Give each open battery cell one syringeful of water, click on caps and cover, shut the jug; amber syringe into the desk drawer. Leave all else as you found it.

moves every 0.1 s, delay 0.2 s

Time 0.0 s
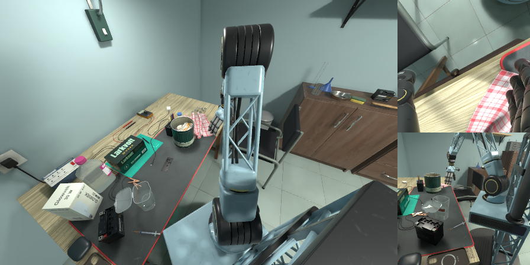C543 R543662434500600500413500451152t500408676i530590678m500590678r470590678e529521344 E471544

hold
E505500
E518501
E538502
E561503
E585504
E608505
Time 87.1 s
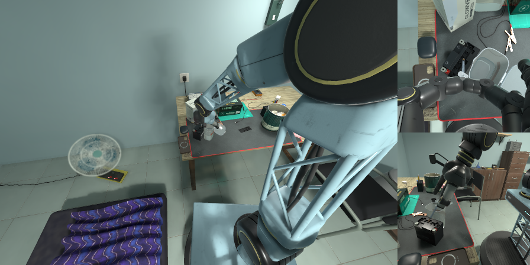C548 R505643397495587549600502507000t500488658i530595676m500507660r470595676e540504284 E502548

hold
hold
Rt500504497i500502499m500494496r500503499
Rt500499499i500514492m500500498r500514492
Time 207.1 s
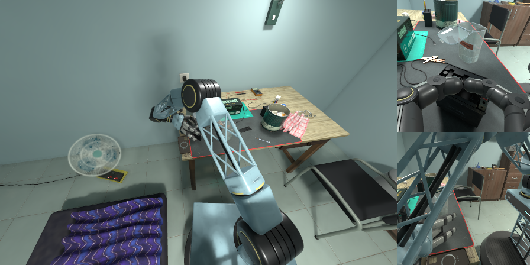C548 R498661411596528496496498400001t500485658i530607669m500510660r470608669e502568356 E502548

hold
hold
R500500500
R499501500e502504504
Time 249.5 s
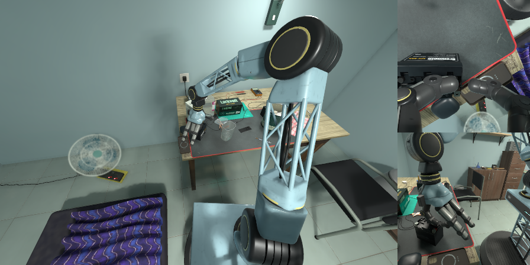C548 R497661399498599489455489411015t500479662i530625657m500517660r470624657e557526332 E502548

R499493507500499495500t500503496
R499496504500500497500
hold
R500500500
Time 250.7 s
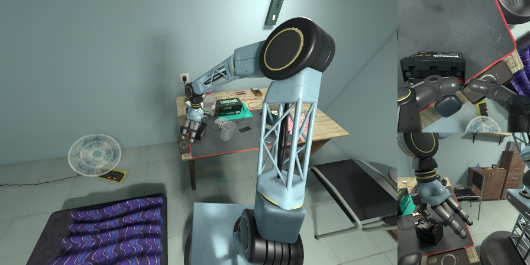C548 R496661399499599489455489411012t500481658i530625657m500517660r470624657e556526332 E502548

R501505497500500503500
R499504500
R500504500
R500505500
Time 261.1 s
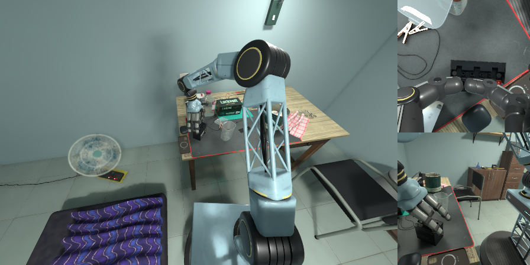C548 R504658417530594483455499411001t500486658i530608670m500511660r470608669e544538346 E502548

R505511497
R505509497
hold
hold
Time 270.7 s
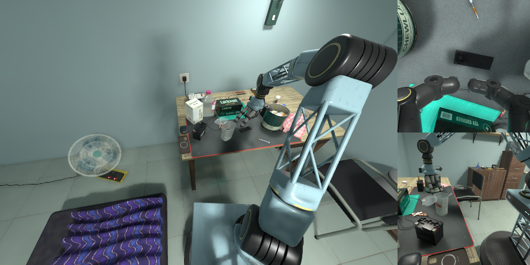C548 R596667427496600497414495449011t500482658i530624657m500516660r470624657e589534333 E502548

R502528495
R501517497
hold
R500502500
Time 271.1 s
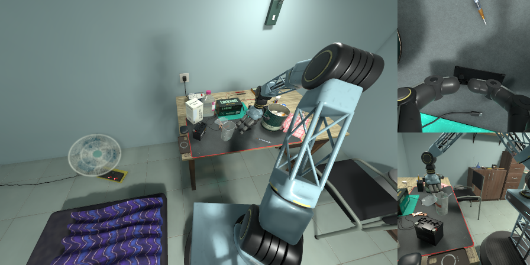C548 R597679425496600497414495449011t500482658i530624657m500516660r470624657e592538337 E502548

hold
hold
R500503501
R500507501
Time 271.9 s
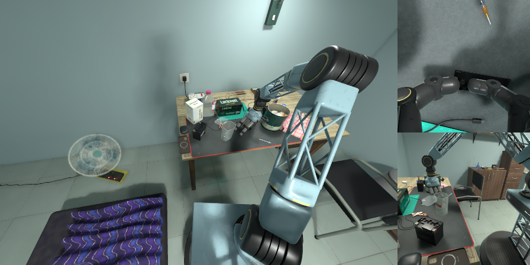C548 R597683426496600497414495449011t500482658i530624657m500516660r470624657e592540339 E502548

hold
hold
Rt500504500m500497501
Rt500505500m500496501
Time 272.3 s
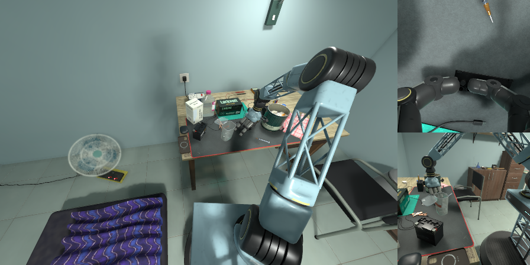C548 R597684426496600497414495449011t500482658i530624657m500516660r470624657e592541339 E502548

Rm500495500
Rt500505500m500494500
Rm500495500
Rt500500499m500499499
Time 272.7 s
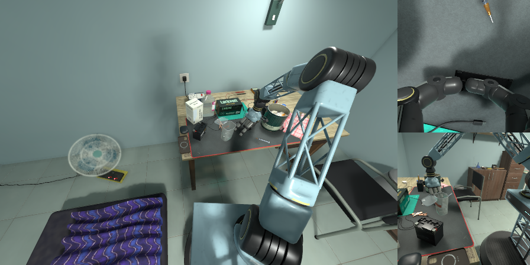C548 R597684426497600497414495449002t500486658i530624657m500511660r470624657e592541339 E502548

Rt500501498i500497503m500496497r500499501
Ri500494505r500495504
R500499500t500502498i500493506r500494505
R500498500i500492506m500496498r500494505
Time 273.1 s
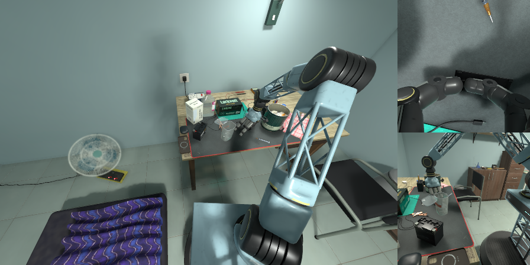C548 R597684426496600497414495449001t500486658i530622659m500511660r470622659e592541339 E502548

R500497500i500492506r500493505
R500496500i500493505
R500496500i500494504r500496503
Rr500495503
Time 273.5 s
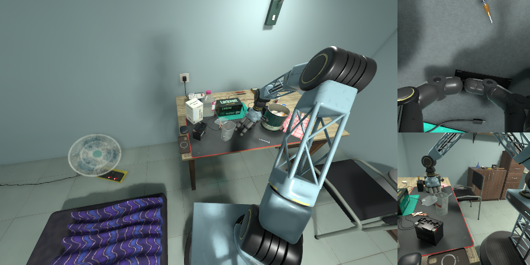C548 R597683426497600497414495449001t500486658i530612667m500511660r470614666e592540339 E502548

hold
hold
R500488500
R500474500
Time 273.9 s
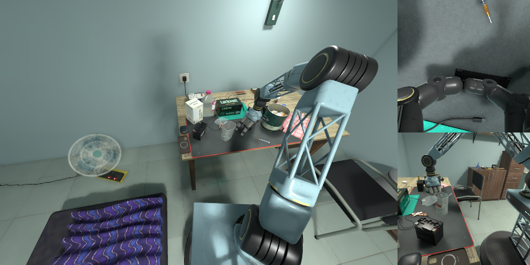C548 R597682426497600497414495449001t500486658i530609669m500511660r470609669e592540338 E502548

R499459500
R497451500
R494443499
R488438498
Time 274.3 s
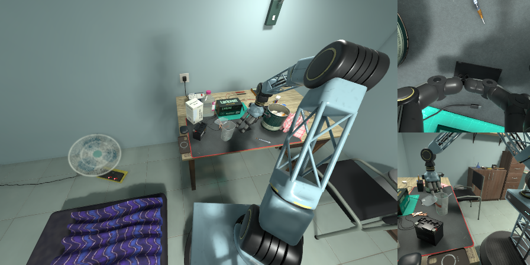C548 R597668426497600497414496449001t500486658i530609669m500511660r470608669e590534332 E502548

R478439497499500500500
R468444496498499499500
R457455494497496498500
R447466493496493497500
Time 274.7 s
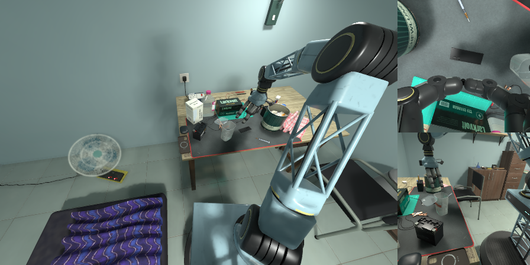C548 R589643425497600497415496448001t500486658i530609669m500511660r470608669e583524323 E502548

R439479493495490497500
R435490492494489496500
R433501491494488495500
R433508491494488495500
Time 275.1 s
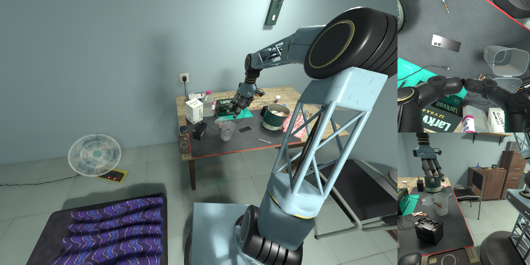C548 R566633422503600491421497438001t500486658i530609669m500511660r470608669e572521321 E502548

R434514492494488495500
R436518492495488495500
R437522492496487494500
R438524491496487494500
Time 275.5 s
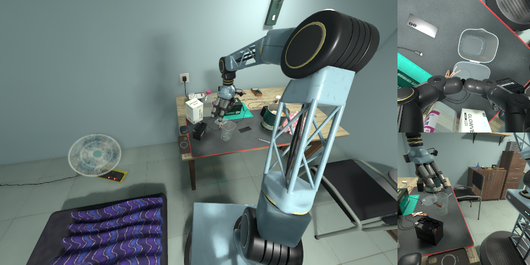C548 R539638419512598485433497426001t500486658i530609669m500511660r470608669e562523328 E502548

R440527492496488494500
R443529492496489494500
R451528492497490495500
R460525494498491496500
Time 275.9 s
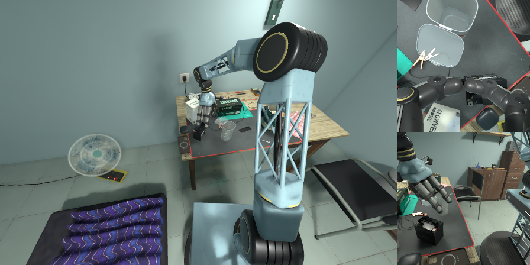C548 R515649415524595482447498416001t500486658i530609669m500511660r470608669e549530337 E502548

R472520496499494497500
R481516497
R491509498500499500500
hold
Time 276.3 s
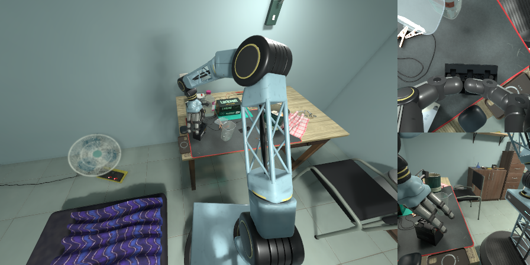C548 R502657413530594482454498411001t500486658i530609669m500511660r470608669e541536343 E502548

hold
hold
R502504499
R504509498
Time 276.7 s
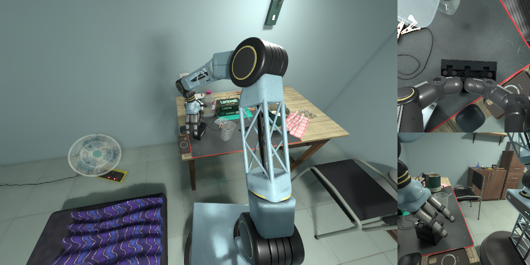C548 R502658413530594483455498411001t500486658i530609669m500511660r470608669e540536343 E502548

R505511497
R505509498
R503505499
hold
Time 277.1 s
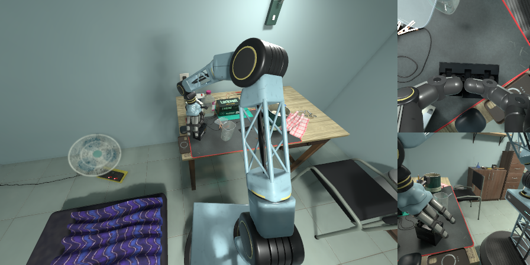C548 R503662412530594483454498411001t500486658i530609669m500511660r470608669e541537344 E502548

hold
hold
hold
R500501500
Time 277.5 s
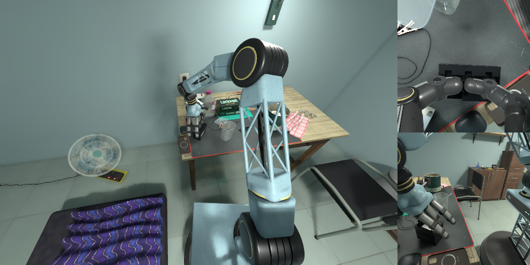C548 R503663412530594483454498411001t500486658i530609669m500511660r470608669e541537344 E502548

R500502500
R500503500
R499503500
hold
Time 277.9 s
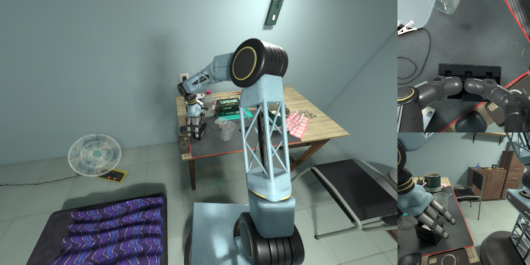C548 R503663412530594483454498411001t500486658i530609669m500511660r470608669e541537344 E502548

R500500500
hold
hold
hold
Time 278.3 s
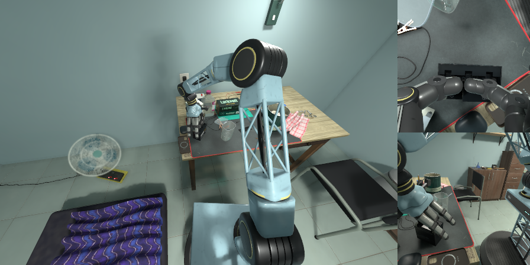C548 R503664412530594483454498411001t500486658i530609669m500511660r470608669e541537345 E502548

hold
hold
hold
R501500499500500499500
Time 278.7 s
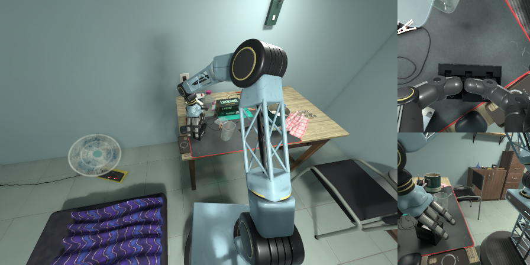C548 R503664412530594483454498411001t500486658i530609669m500511660r470608669e541537345 E502548

hold
R502500499
R502500499501500501500
R502500499503500505500
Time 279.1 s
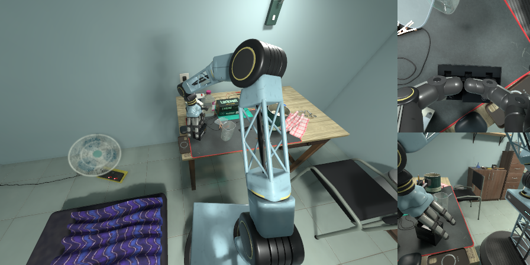C548 R504664412530594483454498411001t500486658i530609669m500511660r470608669e540537344 E502548

R502500498505500510500
R503500499506500512500
R503500499506500512500
R502500499506500513500
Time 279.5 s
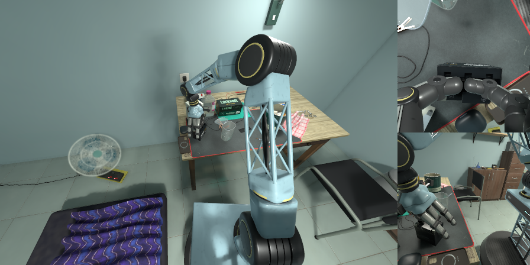C548 R504664412520597488455499411001t500486658i530609669m500511660r470608669e546533341 E502548

R502500499506500513500
R501500499504500509500
R500500500t500502500i500499501m500495497r500499501
hold
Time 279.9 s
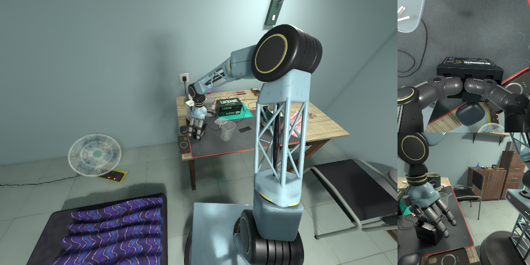C548 R504664412505600496455499411001t500486658i530609669m500511660r470608669e553529336 E502548

hold
R499495501499500497500
R497489502497500493500
R494488503494500489500
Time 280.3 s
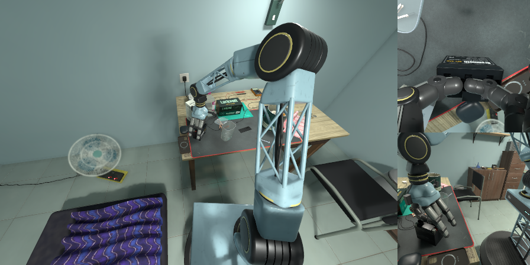C548 R504663412506600495455498411001t500486659i530608670m500510660r470608670e553529335 E502548

R493490503492500486500
R493493504492500485500
R494494503494500487500
R496497501496500491500
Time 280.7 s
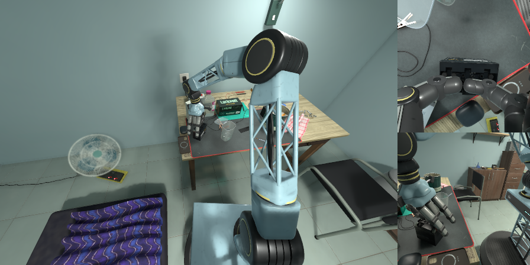C548 R502659413522597486455498411001t500485659i530608670m500510659r470608670e545533340 E502548

hold
R500500500500500499500t500503498m500497499
hold
hold
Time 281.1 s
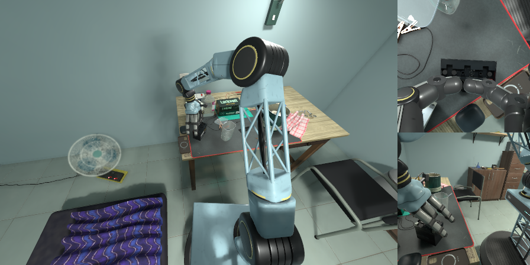C548 R501658413530594483454498411001t500485659i530608670m500510659r470608670e540536343 E502548

R502504499
R504509497
R506511497
R505509498
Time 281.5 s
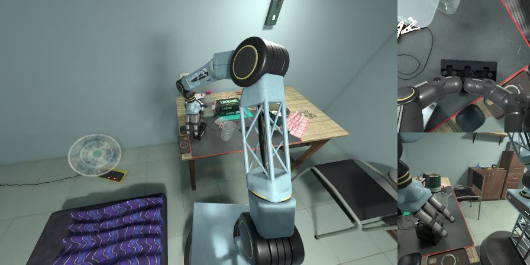C548 R502660413530594483455498411001t500486659i530608670m500510659r470608670e541536343 E502548

R503505499
hold
hold
hold
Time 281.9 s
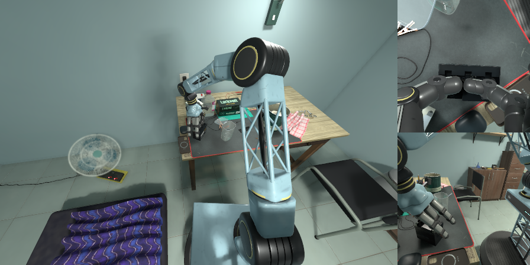C548 R503662412529594483454498411001t500486659i530608670m500510659r470608670e541536344 E502548

R500501500
R500502500
R500502500
R500502500t500504497m500498500
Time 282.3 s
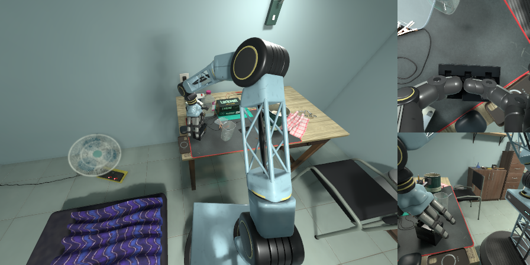C548 R503663412529594483455498411001t500486659i530608670m500510659r470608670e541536344 E502548

R499502500
R499503500
R500500500
hold
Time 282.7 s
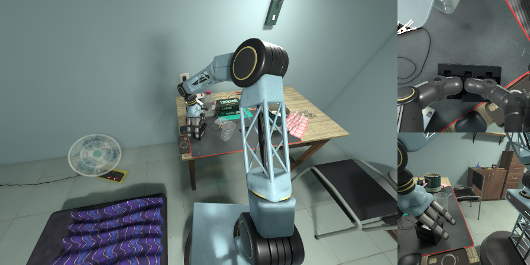C548 R503664412529594483454498411001t500487658i530608670m500511661r470608670e541537344 E502548

Rt500502499m500496498
hold
hold
hold
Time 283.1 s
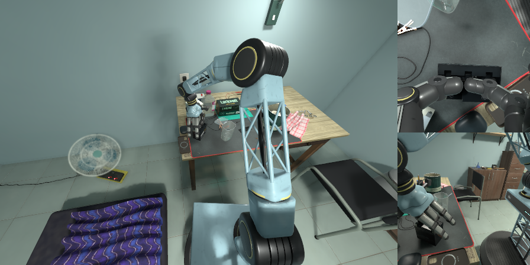C548 R503663412529594483455498411001t500486658i530608670m500511661r470608670e541537344 E502548

hold
R501500500
R501500499
R502500499
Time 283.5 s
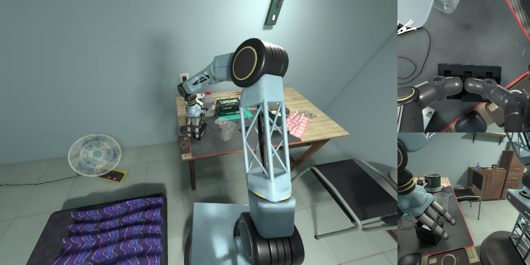C548 R503663412529594483455498411001t500486658i530608670m500511661r470608670e541537344 E502548

R502500499
R502500499502500505500
R502500499505500510500
R503500499506500512500
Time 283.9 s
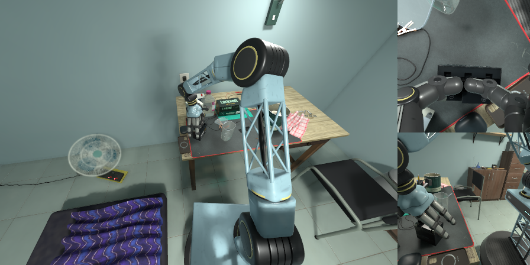C548 R504664412528595484455498411001t500486658i530608670m500511661r470608670e543536343 E502548

R502500499506500512500
R501500499506500513500
R501500499506501513500
R501500499504501508500
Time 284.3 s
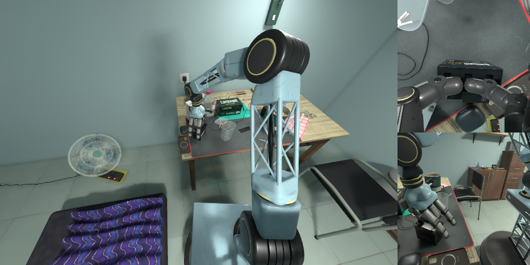C548 R504664412511599492455498411001t500486658i530608670m500511661r470608670e551530338 E502548

hold
R500500500
Rm500496497
hold
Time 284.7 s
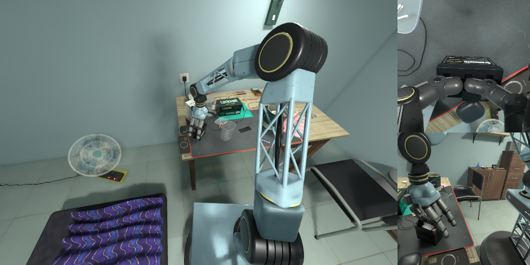C548 R504664411505600496454498411001t500486658i530608670m500511661r470608670e554528335 E502548

hold
Rt500501500m500498499
Rt500501500m500500501
Rt500499500m500501500
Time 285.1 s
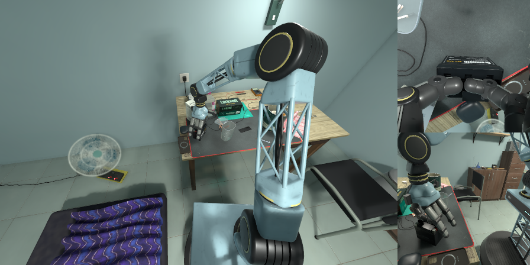C548 R504664412505600496454498411001t500486658i530608670m500511661r470608670e554528335 E502548

hold
Rt500498500m500502500
Rt500497500m500502500
Rt500494500i500501499m500505500r500501499
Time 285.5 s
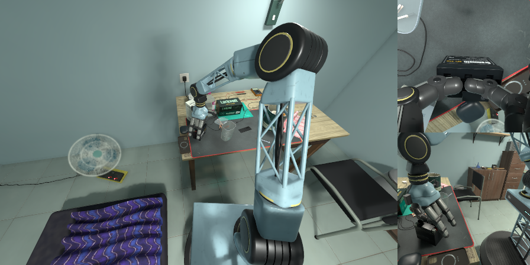C548 R504664412505600496454498411003t500486658i530608670m500512661r470608670e554528335 E502548

Rt500494500i500509494r500509494
Ri500512491r500513491
Rt500499500i500512491r500512491
Ri500508493m500500499r500508493
